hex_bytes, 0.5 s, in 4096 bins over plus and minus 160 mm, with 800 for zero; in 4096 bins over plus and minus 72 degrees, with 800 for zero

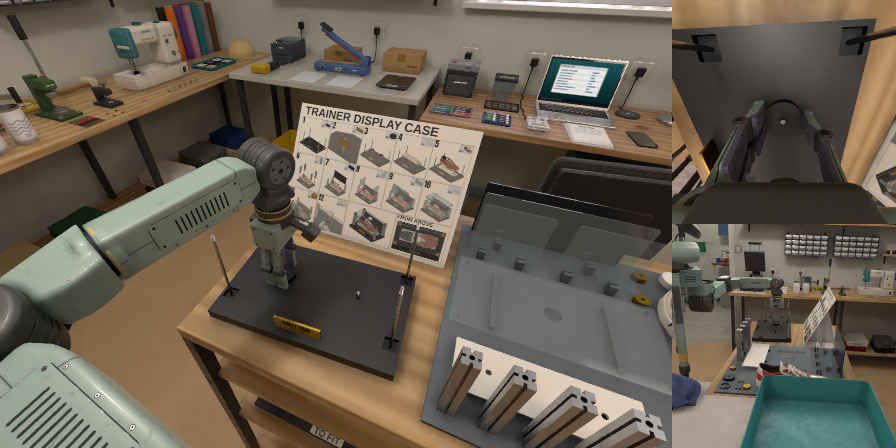R -107 494 441, 1 100 0, 39 0 92, 45. Base. Head -4 40. Camera 538, 0 64 77, 100 0 0

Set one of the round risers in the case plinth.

7FF7FA81580080080083D800800800800800
